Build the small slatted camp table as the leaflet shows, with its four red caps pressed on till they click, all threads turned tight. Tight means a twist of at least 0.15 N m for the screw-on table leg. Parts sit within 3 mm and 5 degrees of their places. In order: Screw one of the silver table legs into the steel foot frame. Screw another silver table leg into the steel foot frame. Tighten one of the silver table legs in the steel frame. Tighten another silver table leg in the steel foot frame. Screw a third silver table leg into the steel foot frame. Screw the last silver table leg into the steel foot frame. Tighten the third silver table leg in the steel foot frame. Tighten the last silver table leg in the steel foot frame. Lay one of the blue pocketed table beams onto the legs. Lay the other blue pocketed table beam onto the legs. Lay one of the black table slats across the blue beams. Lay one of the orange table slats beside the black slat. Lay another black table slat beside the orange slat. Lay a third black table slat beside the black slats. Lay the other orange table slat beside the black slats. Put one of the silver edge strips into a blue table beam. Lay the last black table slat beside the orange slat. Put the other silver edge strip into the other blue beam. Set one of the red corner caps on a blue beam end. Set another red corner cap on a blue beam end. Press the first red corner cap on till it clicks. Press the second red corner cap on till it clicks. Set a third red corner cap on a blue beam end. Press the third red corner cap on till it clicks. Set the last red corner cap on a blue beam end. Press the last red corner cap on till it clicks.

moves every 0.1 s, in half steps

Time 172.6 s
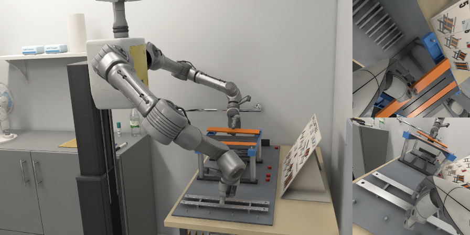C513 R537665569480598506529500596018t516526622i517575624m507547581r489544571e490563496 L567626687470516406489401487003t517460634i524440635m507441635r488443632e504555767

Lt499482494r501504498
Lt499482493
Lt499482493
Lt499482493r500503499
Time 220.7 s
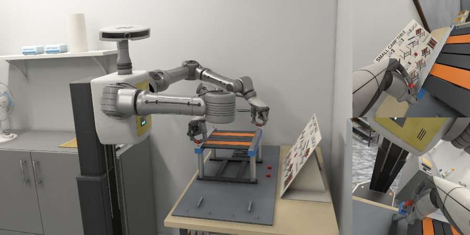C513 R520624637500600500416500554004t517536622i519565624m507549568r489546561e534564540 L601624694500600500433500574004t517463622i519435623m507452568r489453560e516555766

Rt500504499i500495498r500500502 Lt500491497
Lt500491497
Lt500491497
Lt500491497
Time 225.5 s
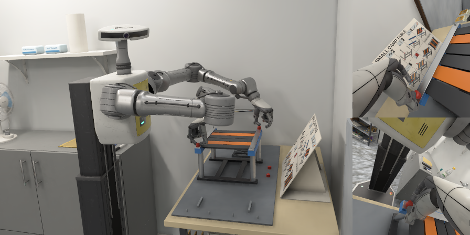C513 R519628638500600500416500554005t517535622i519565623m507548570r489545562e534567542 L605626690500600500433500574016t516472619i517427623m507453580r489456571e521559763

Rt500508498i501494498m500500498 L498530499
Rt500509497i501493497r500501498
Rt500510497i501492497 Lt499501505
Rt500511496i502492496m500501499
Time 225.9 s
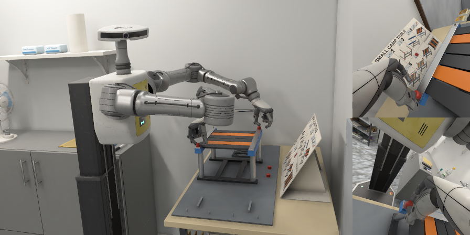C513 R519628638500600500416500554004t517535622i519564623m507548569r489547560e534567542 L605626690500600501433499574016t516472619i517427623m507453580r489457571e521559763

Rt500511496 Lt499501506
Rt500509497i501494497 L498526499
Rt500503499i500498499m500499500 L496514499t499501506
R500498498t500499500i499500500 L496500499t499501506
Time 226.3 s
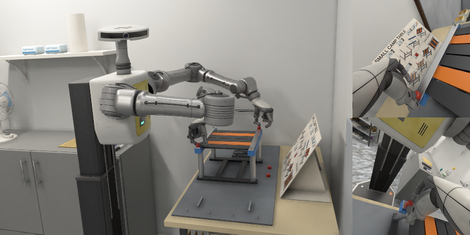C513 R520628638500600500416500554005t517535622i519565623m507548568r489546560e534567542 L605625690499600501433499574016t516472622i517427623m507453580r489456571e521559762

Ri500501500 L496486499
R498496499t500499500 L498478499500502498500
R498492499t500499500i500501500 L507486496500514498500e516494488
R496488499t500497500i500503500 L518502489500526498500t500500498
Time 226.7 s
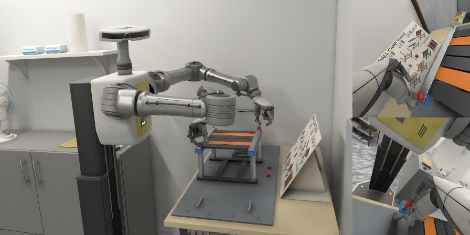C513 R520627638500600500416500554007t517533622i519566623m507548568r489546560e534567541 L606623690500600501438499578017t515473626i517427623m507453580r489457571e521557762

R497480497t499493500i499508500m500499504r500499503 L531522482500542500500t501499497
R496476499t499494500i499507500m500499506r500499506 L539534476500554500500
R487482505m500500508r500499506 L538542468500560500500t500500498
R476492512t500499500m500500507r500499506e505488511 L530546464500564500500t500500499
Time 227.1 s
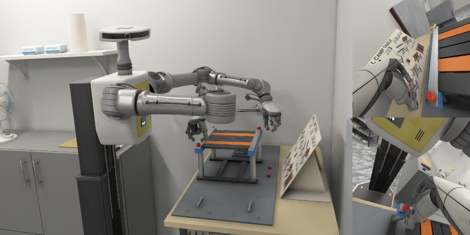C513 R518623639500600500416500554017t516527622i518574623m507547575r489545566e535564542 L614631685499600500472500596016t516472622i517427623m507453580r489456571e532565753

R474500512m500500506r500499505e504498516 L521548460500566498500
R482506509r500498504e502506510 L514550457500566498500
R488510503r500499502 L509552454501564498500
R494514499 L503554452502564500500
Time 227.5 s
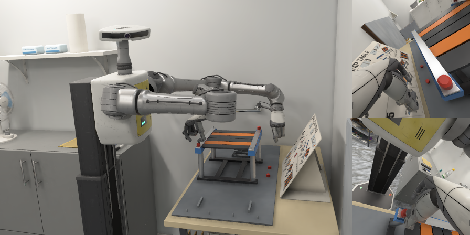C513 R515624641500600500416500554016t516527622i518574624m507547580r489543571e535564544 L617641678500600500513500599016t516472622i517427623m507453580r489456571e545575736

R498514499 L493550452502564500500
R498516499 L482548453502566500500
R496524499t500499502 L469546456502566500500
R496530499 L458546461502562500500e521522427
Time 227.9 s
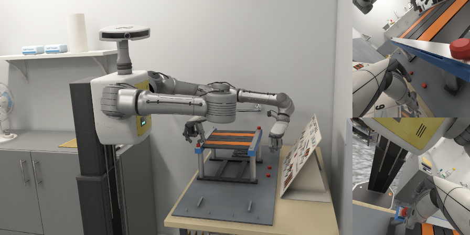C513 R516626641501600500416501555015t516529619i518574624m507547580r489543571e535565544 L613653667500600500561500579016t516472622i517427623m507453580r489456571e553583717

L457556475502544500500
R496528499t499498504 L467562490502524500500
Rt499497505 L477556499500510500500
L490540500
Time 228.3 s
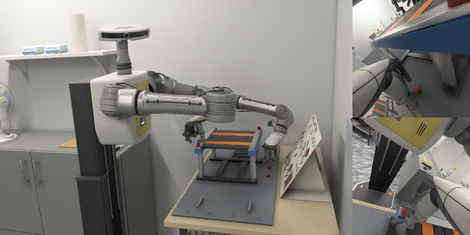C513 R516626640501600499416502555015t517529619i518574624m507547580r489543571e535565544 L607664665500600500574500568016t516472622i517427623m507453580r489456571e553588712

Rt499496506 L496520499
hold
Rt499495507 L499498502
hold
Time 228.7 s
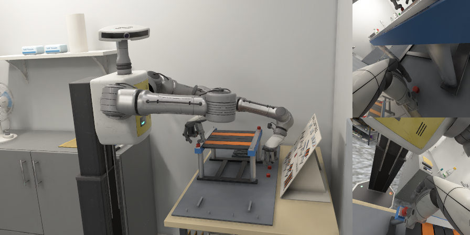C513 R516626640502600499416502555014t517530619i518574624m507547580r489543571e535565545 L607666664500600500574500568016t516472622i517427623m507453580r489456571e552590711

hold
Rt498494507
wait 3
Rt498493507
L500500502
hold
hold
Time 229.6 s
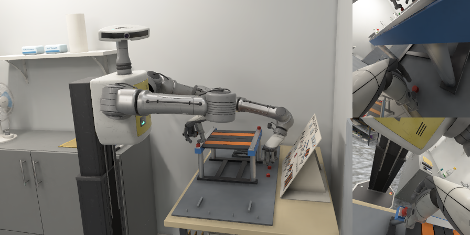C513 R516626640502600499416502555015t516529619i518574624m507547580r489543571e535565545 L607666665500600500573500568016t516472622i517427623m507453580r489456571e552590711

hold
R496512499t497487507i499504500 L498510500t500497500i500503500
R496496499t497482507i499508500 L498522500t501495500i501504500
R498484499t496478506i499510502 L498524500i501504500
R501474498t495472507i499511506 L500516498t501495500i501504500
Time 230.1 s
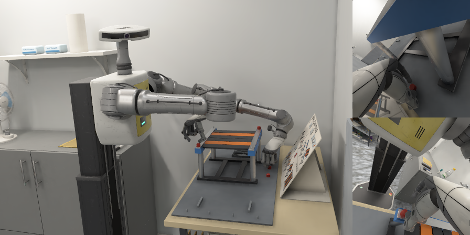C513 R515624641501600499416501554031t514517626i517581624m507547580r489543571e535564544 L607670665500600500573500568011t517468622i518430623m507453580r489456571e552592709

R499460496t498488503 L497506497t501495500i500504500
R495448497t500503501e501470494 Lt501495500i500504500
R493432498t501510499e500456498 Lt501495500i500504500
R496418499 Lt500498499i500502499
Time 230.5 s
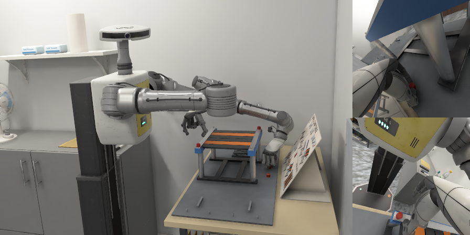C513 R515616640500600500416500554044t512508629i516589630m507547580r489543571e535557543 L607671665500600500574500568005t517464622i518433624m507453580r489456571e552593709

R498406499 Lt500495498i501505497m500500498r500500498
R500406498 Lt501492497i502509496m500500496r500500497
R498416499e496454501 Lt500491497r500500497
R498430499e496460501 Lt500491497i501509497m500500497r500500497
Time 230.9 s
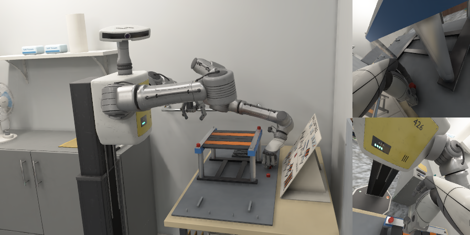C513 R515595640500600500416500554039t513513628i516589630m507547580r489543571e535547543 L607671665500600500574500568003t517463622i519434623m507453576r489456568e552593708

R498448499 Lt501491497m500500497r500500497
R498466499 Lt500491497m500500497r500500497
R498482499 Lt501491497m500500497r500499497
Lt501491497m500500497r500499497
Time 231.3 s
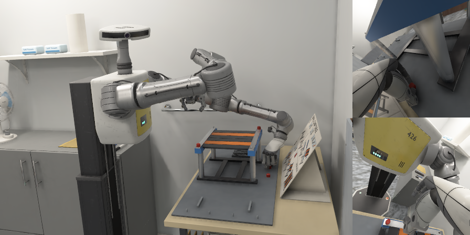C513 R516587640500600500416500554039t513513628i516589630m507547580r489543571e534542544 L607671665500600500574500568003t517463622i518434623m507453573r489456565e552592708

Lt501491497m500500497r500499497
Lt500491497m500500497r500499497
Lt500491497m500499498
Lt500491497m500499498r500499499
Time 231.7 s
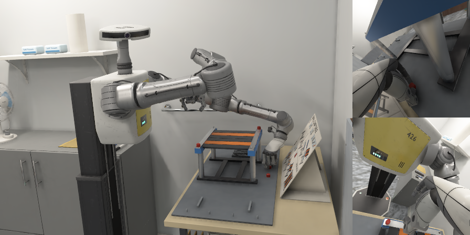C513 R516587640500600500416500554039t513513628i516589630m507547580r489543571e534542544 L607671665500600500574500568004t517463622i518434623m507452569r489454561e552592708

L496498499t500491497m500499499r500499499
Lt500491497m500499499
Lt500491497
Lt500491497
Lt500491497
Lt500491497
L495484497t500491497
L497460497t500491497
L503430497t500491497i502509496e511464510
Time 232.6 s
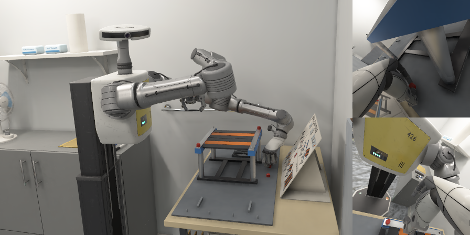C513 R516587640500600500416500554039t513513628i516589630m507547580r489543571e534542544 L607668665500600500573500568004t517463622i518434623m507451568r489454560e552591710

R496500499 L513404495t500491497e515450503
L515386494500504500500t500491497e514444499
L507378494500506500500t500491497e513442503
L498374499500508500500t500491497e510442508
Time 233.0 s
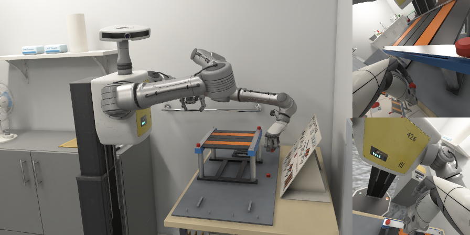C513 R516587640500600500416500554039t513513628i516589630m507547580r489543571e534542544 L610646664500600500575500566004t517463622i519434623m507451568r489454560e554579714

L494372501500508500500t500491497e508436508
L482376509500508502500t500491497
L462386522500510502500t500491497
L440410541500510502500t500491497
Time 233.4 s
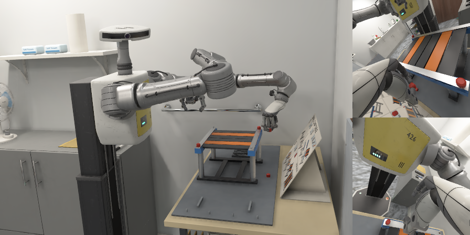C513 R515587640500600500416500554039t513513628i516589630m507547580r489543571e534542544 L608624665501600500578499562004t517463622i519434623m507451568r489454560e553567721

L418440559500510502500t500491497
L402468569500508502500t500491497e446480598
L396488573499508502500t500491497e437480598
L394498573499508502500t500491497
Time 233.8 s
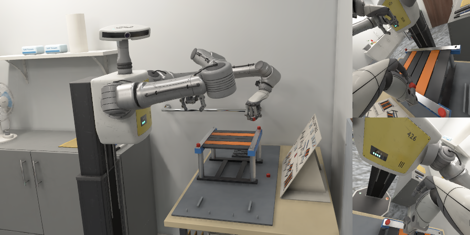C513 R515587641500600500416500554039t513513628i516589630m507547580r489543571e534542544 L588612680501600500583499556004t517463622i519434623m507451568r489454560e542561742

L394504571499508502500t500491497
L394504573500508502500t500491497
L394508573501508504500t500491497
L394514573501508504500t500491497e417468564
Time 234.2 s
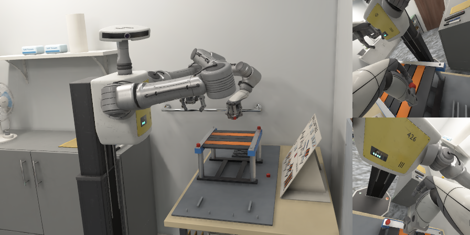C513 R515587641500600500416500554039t513513628i516589630m507547580r489543571e534542544 L567613695502600500586498551004t517463622i519434623m507451568r489454560e525556760

L396524571499508502500t500491497e417466555
L406528564499508502500t500491497e421468546
L421530554500506502500t500491497
L442532539500504502500t500491497
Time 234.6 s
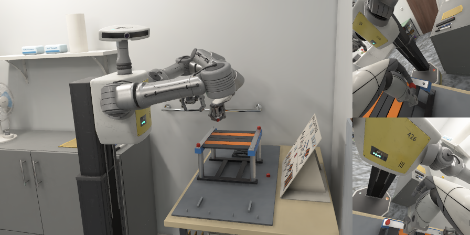C513 R515587641500600500416500554039t513513628i516589630m507547580r489543571e534543544 L550618707501600500588499547004t517463622i519434623m507451568r489454560e507548770

L466532521500502502500t500491497
L483524508t500491497
L495512503t500491497
Lt500491498
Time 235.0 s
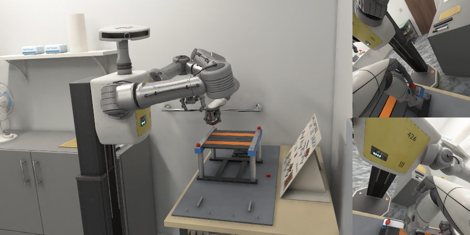C513 R516587640500600500416500554039t513513628i516589630m507547580r489543571e534543544 L544624712500600500589500546004t517463622i519434623m507451568r489454560e504548771

Lt500491498
Lt500491497
Lt500491497
Lt500491497
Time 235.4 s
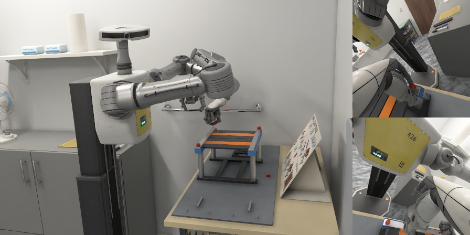C513 R515587641500600500416500554039t513513628i516589630m507547580r489543571e534542544 L544624712500600500589500546004t517463622i519434623m507451568r489454560e504548771

Lt500491497
Lt500491497
Lt500491497
Lt500491497
L499500496t500491497
L503502495t500491497
L503502495t500491497
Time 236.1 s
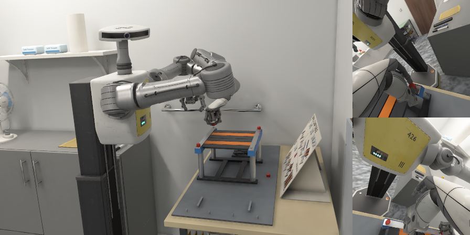C513 R515587641500600500416500554039t513513628i516589630m507547580r489543571e534542544 L544625712500600500589500546004t517463622i519434623m507451568r489454560e505549771

L499502496t500491497
L497504497t500491497
L498506499t500491497
L498508499t500491497
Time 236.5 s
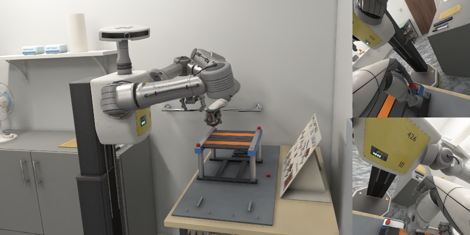C513 R515587641500600500416500554039t513513628i516589630m507547580r489543571e534542544 L545626711500600500589500546004t517463622i519434623m507451568r489454560e505549771

R498498499 L498510499t500491497
L498508499t500491497
Lt500491497
Lt500491497
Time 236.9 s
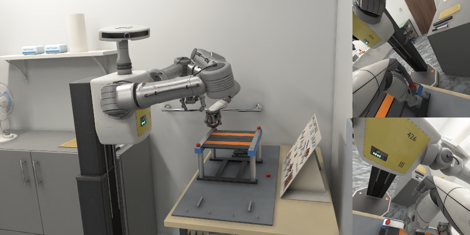C513 R515587641500600500416500554039t513513628i516589630m507547580r489543571e534542544 L544628711500600500589500546004t517463622i519434623m507451568r489454560e506550771

hold
hold
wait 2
L500498498
hold
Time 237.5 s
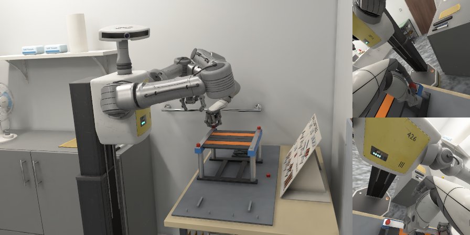C513 R515587641500600500416500554039t513513628i516589630m507547580r489543571e534542544 L545628711500600500589500546004t517463622i519434623m507451568r489454560e506550771

hold
Lt501494498i501507497
Lt500498499i500502499
L500496498t500501500i500499500
hold
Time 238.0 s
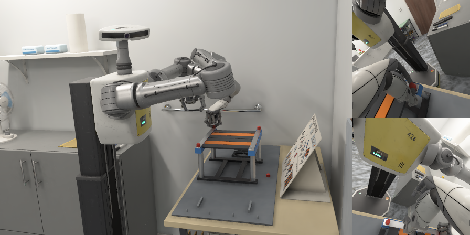C513 R515587641500600500416500554039t513513628i516589630m507547580r489543571e534542544 L545628711500600500589500546005t517463622i519433623m507451568r489454560e506550771

Lt500501500
Lt500501500i500500499
Lt500503500i500498500
Lt499507500i499493500m500501504r500501503
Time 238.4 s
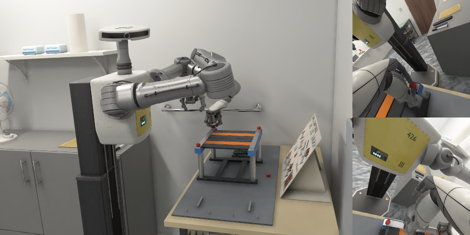C513 R515587641500600500416500554039t513513628i516589630m507547580r489543571e534542544 L545627711500600500589500546008t517465622i519431623m507451568r489454560e506550771

Lt499507500i499493500m500501506r500501506
Li499496500m500500506r500501507
Li499500500m500500507r500501506
Lm500500506r500501505
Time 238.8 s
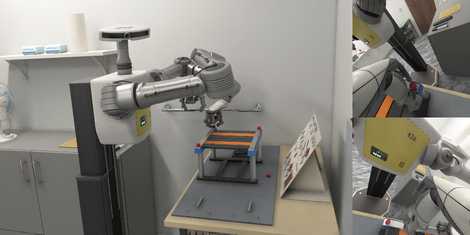C513 R515587641500600500416500554039t513513628i516589630m507547580r489543571e534542544 L545627711500600500589500546017t516472622i518425623m507452575r489455567e506550771

Lm500501505r500501504
L498494499
L498488499
L497480497
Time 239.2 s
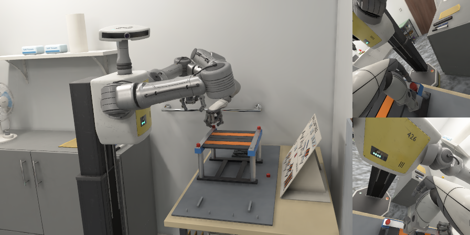C513 R516587641500600500416500554039t513513628i516589630m507547580r489543571e534542544 L545627711500600500589500546016t516472622i517426623m507453580r489456571e506550771

L495474497
L484480492
L472492486
L472500486
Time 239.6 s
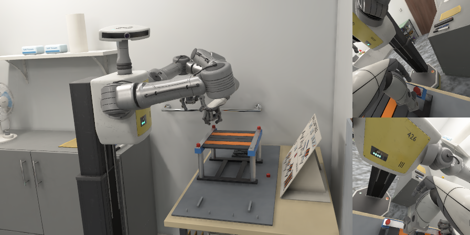C513 R515587641500600500416500554039t513513628i516589630m507547580r489543571e534542544 L542623710500600500589500546016t516472622i517426623m507453580r489456571e504548771

L479504491
L488508495
L495512497
L498514499
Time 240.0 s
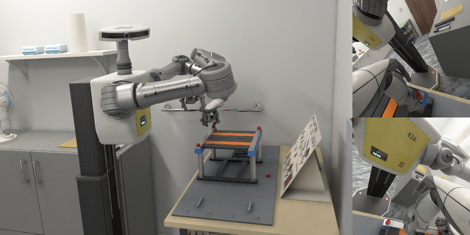C513 R515587641500600500416500554039t513513628i516589630m507547580r489543571e534542544 L540625709500600500589500546016t516472621i517426623m507453580r489456571e503548772

L498516499
L498524499
L498530499t499502503
L496528499
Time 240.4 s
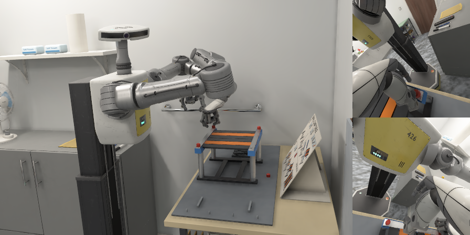C513 R515587640500600500416500554039t513513628i516589630m507547580r489543571e534542544 L540626709502600501589498546015t517470619i517426623m507453580r489456571e504549772

hold
Lt499504505
hold
Lt499505506
hold
L496524499t498506507
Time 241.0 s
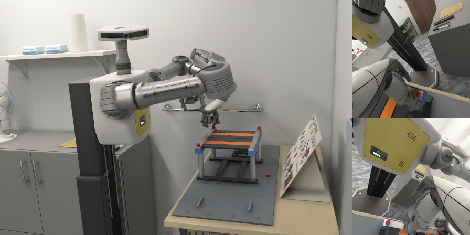C513 R515587640500600500416500554039t513513628i516589630m507547580r489543571e534543544 L540626709502600502589497546015t517470619i517426623m507453580r489456571e504549772

L496512499
L496496499t498507507
L496482499t498507507
L501474496
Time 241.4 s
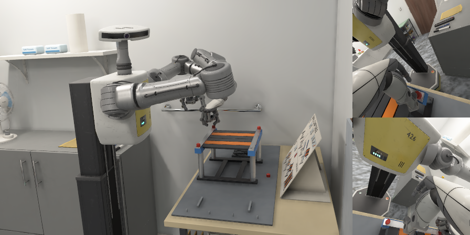C513 R516587641500600500416500554039t513513628i516589630m507547580r489543571e534543544 L540624709501600501589499546020t515475626i517426623m507453580r489456571e503548772

L515476478t499505502
L533480457500498500500t501498497
L554484433500494500500t501496496e569536469
L571484419500494500500t501496496e586538454
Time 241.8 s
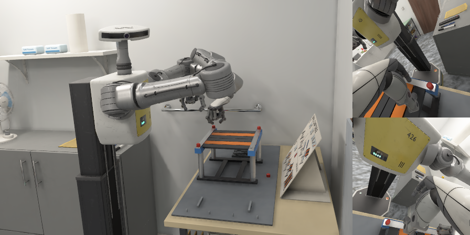C513 R515587641500600500416500554039t513513628i516589630m507547580r489543571e534542544 L549620699500600500588500548018t516474623i517426623m507453580r489456571e511551768

L581484408500494500500
L584482403500492500500t500499499
L583482402500492498500
L585480401500492498500
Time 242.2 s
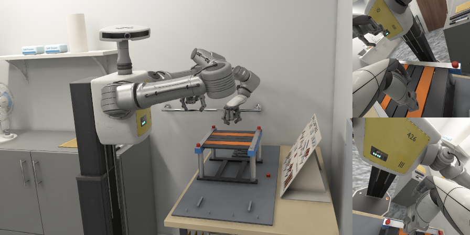C513 R516587641500600500416500554039t513513628i516589630m507547580r489543571e534542544 L567616679499600501585500552017t516473622i517426623m507453580r489456571e531560755

L585480401500492498500
L585480401500492498500e577512403
L585482401500492498500e570506399
L585484403499492496500e564504392
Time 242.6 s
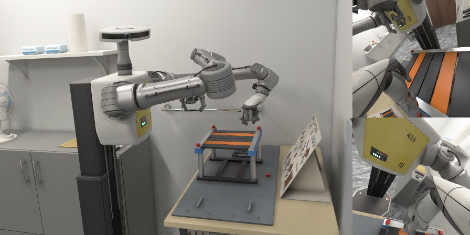C513 R516587640500600500416500554039t513513628i516589630m507547580r489543571e534543544 L585613659499600500582501557017t516473622i517426623m507453580r489456571e547563734

Re500498500 L585496403499492496500e557510381
L581516408499492496500e549516381
L564556425500490498500e531534400
L543596448500490498500e518552423
